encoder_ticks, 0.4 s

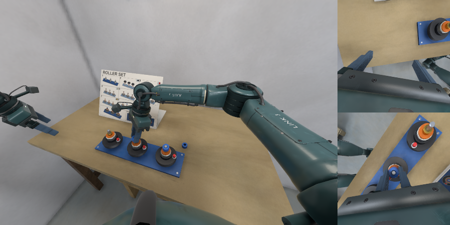R joints 89 10 -92 81 -77 73 -45, 448 79 111, -14 32 -94, 92 39 0, 26. L joints 109 66 -114 74 -67 71 -44, 537 438 147, 23 -25 -94, -74 -68 0, 110. Torso joints 329. Base. Camera 115 -14 489, 78 -12 -61, -16 -99 0
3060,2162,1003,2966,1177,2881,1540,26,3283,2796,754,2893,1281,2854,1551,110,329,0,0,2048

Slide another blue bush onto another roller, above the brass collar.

3056,2162,1000,2965,1173,2877,1539,40,3283,2796,754,2893,1281,2854,1551,110,329,0,0,2048
